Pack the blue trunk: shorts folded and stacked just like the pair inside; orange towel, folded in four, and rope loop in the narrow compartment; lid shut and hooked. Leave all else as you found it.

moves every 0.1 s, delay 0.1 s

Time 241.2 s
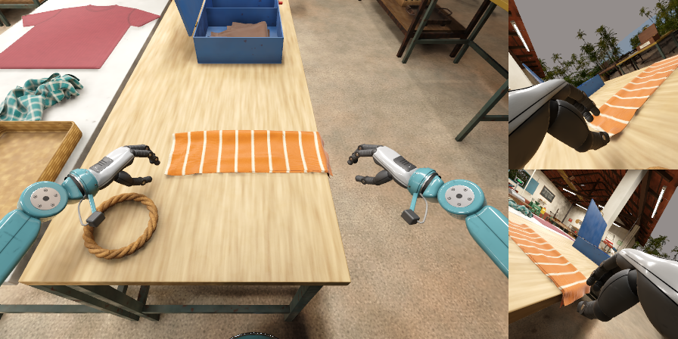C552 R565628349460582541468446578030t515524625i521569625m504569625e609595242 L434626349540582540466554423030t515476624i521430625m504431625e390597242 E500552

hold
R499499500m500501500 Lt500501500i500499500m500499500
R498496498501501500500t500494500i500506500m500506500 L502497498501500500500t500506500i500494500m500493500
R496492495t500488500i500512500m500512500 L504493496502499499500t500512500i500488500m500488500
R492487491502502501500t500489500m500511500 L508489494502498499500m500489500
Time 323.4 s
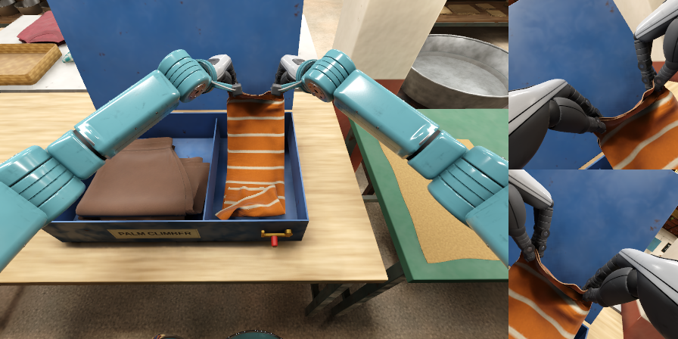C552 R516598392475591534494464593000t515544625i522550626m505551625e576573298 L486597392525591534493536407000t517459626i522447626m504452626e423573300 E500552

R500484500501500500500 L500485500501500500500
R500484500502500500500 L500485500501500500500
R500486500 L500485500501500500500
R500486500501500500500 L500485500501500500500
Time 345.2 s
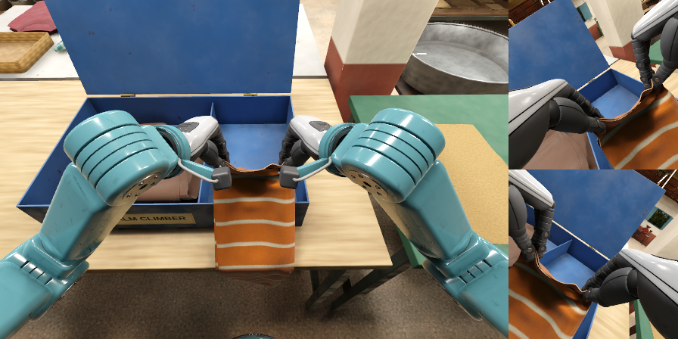C552 R514588323476596515493483598000t515544624i522551626m505551625e578597274 L484588323524596515493517402000t517459626i522447626m504452626e420598275 E500552

B523500500
B510500500
hold
hold
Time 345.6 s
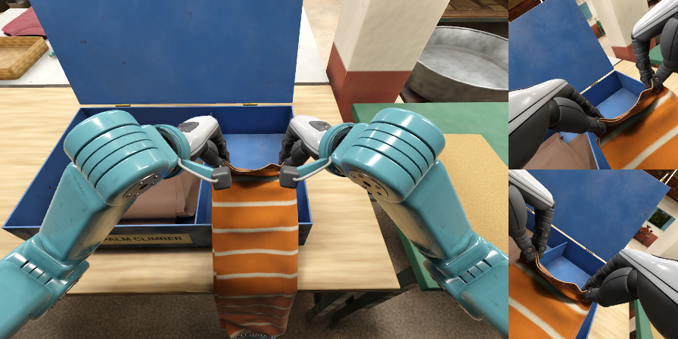C552 R514588323476596515493483598000t515544624i522551626m505552625e578597276 L484588323524596515493517402000t517459626i522447626m504452626e421598278 E500552

B501500500
hold
hold
hold
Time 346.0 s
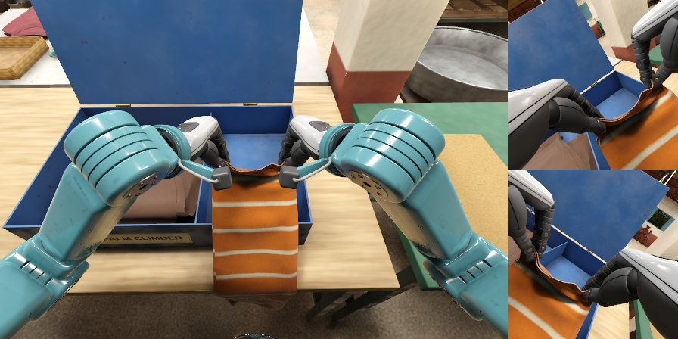C552 R514588323476596515493483598000t515544624i522551626m505551625e578597276 L484589323524596515493517402000t517459626i522447626m504452626e421598277 E500552

hold
hold
hold
hold
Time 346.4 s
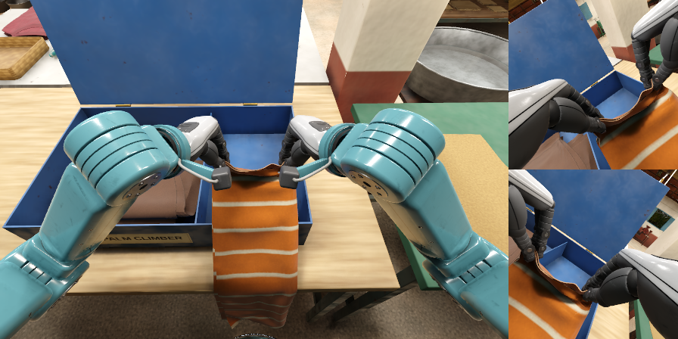C552 R514588323476596515493483598000t515544624i522551626m505551625e578597276 L484588323524596515493517402000t517459626i522447626m504452626e421598278 E500552

hold
hold
hold
hold
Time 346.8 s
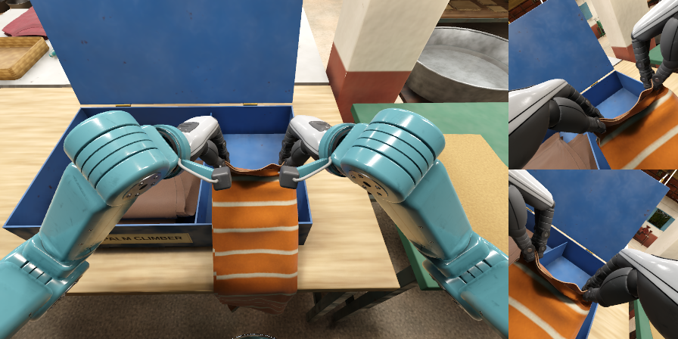C552 R514588323476596515493483598000t515544624i522551626m505551625e578597277 L484588323524596515493517402000t517459626i522447626m504452626e421598278 E500552

hold
hold
hold
hold
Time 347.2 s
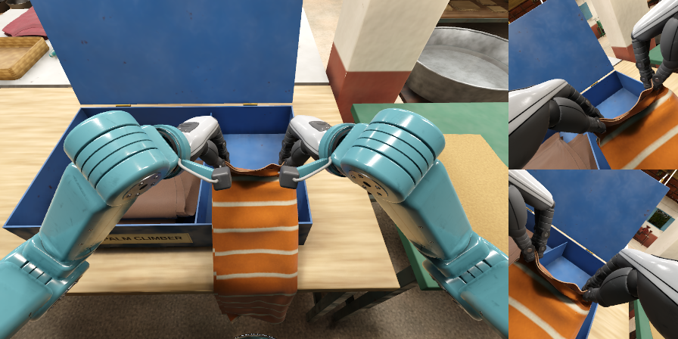C552 R514588323476596515493483598000t515544624i522551626m505551625e578597277 L484588323524596515493517402000t517459626i522447626m504452626e421598278 E500552

hold
hold
hold
hold
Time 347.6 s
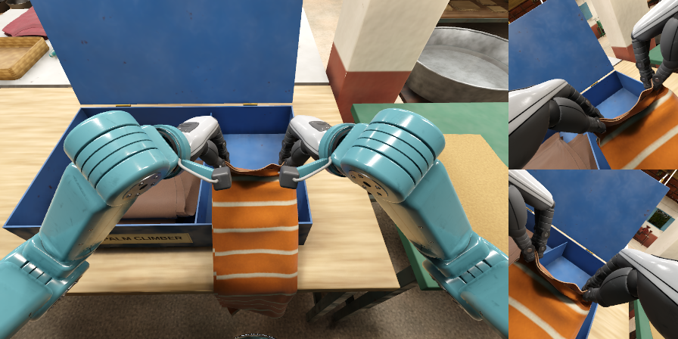C552 R514588323476596515493483598000t515544624i522551626m505551625e578597277 L484588323524596515493517402000t517459626i522447626m504452626e421598278 E500552

hold
R500501502499500500500 L500501502499500500500
R500502504 L500502505
R499504508498500499500 L499504508498501501500
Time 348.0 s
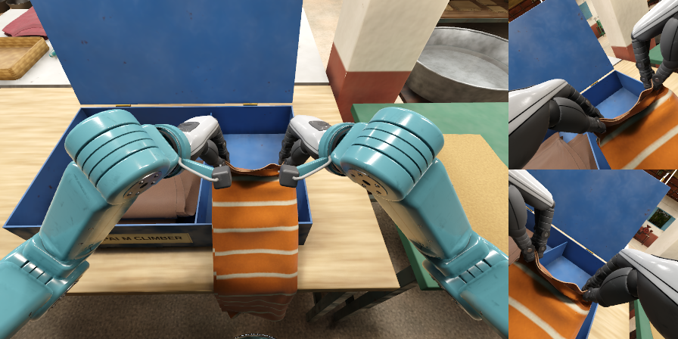C552 R514589323476596514493484598000t515544624i522551626m505552625e578597277 L484589323524596514493516402000t517459626i522447626m504452626e421598278 E500552

R499506510497499499500 L499506510496501501500
R498507512496499499500 L499507512496501501500
R498508513495499499500 L499508513496501501500
R498509513495499499500 L498509513495501501500
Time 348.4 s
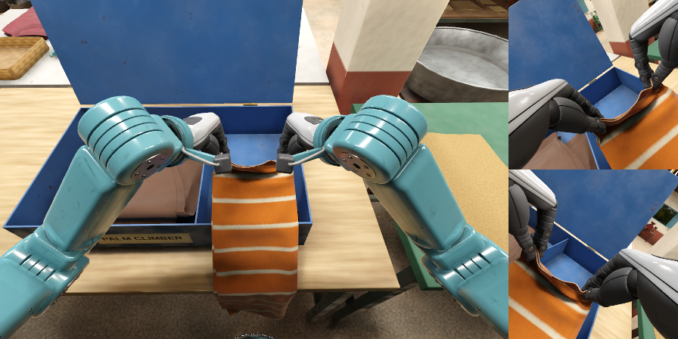C552 R514591328478597510492488599000t515544624i522551626m505552625e577596278 L484591327522597509492512401000t517459626i522447626m504452626e421597279 E500552

R499510513496499499500 L498510514495500501500
R499510513496500499500 L499510513496500501500
R499510513495500499500 L500510513496501501500
R499510512495499499500 L500510512496501501500
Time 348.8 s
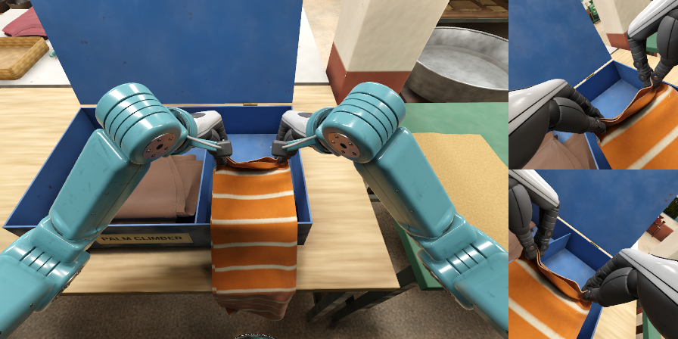C552 R513596333479598503491495599000t515544624i522551626m505552626e576595279 L483596333521598503491505401000t517459626i522447626m504452626e421596280 E500552

R499510512496499499500 L499510512495501501500
R500510512496499499500 L500510511495501501500
R500511511496499499500 L500511512496501501500
R500512511496499498500 L500511512496501501500
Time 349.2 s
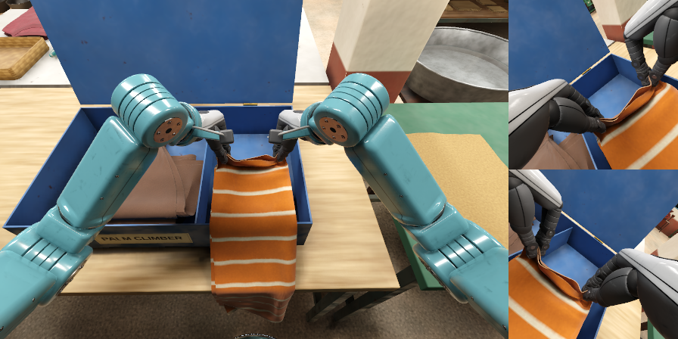C552 R513600338481598496489502599000t515544624i522551626m505552626e575594281 L483600338519598495489497401000t517459626i522447626m504452626e422595282 E500552

R499512511496500498500 L499512511496501501500
R499512511495500499500 L499512511496500501500
R499512510495499499500 L500513510495500502500
R500512510496499499500 L501513510495501502500
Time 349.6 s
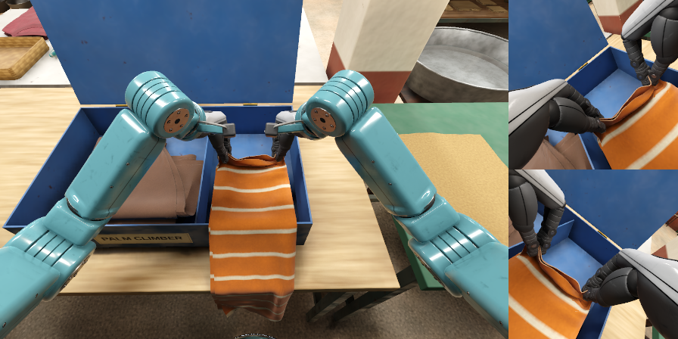C552 R513605342483598489488509599000t515544624i522551626m505552626e573593283 L483605342517598489488491401000t517459626i522447626m504452626e423594283 E500552

R500513510496499499500 L500513510496501501500
R500513510496499498500 L500513510496501501500
R499513510496499498500 L499513510496501501500
R499513510496499499500e500492508 L500513510496501501500
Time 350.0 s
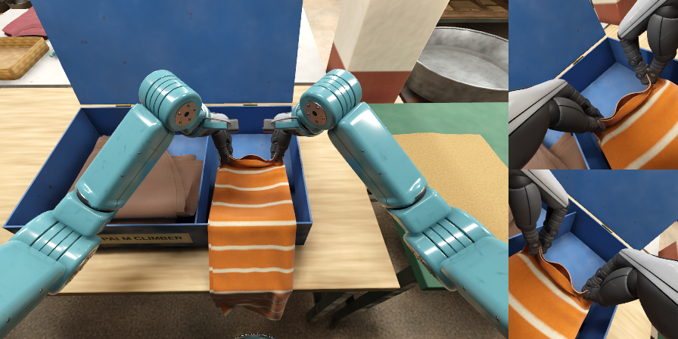C552 R513610346485597482487516598000t515544624i522551626m505552626e571592285 L483611346515597482487484402000t517459626i522447626m504452626e425593285 E500552

R500514509495500499500e504489509 L500513509496501501500
R501514509495500499500e501491508 L500513509495501502500
R500513509496499499500 L500514508495500501500e500492508
R499514508496499499500 L499514508496500501500e496490508
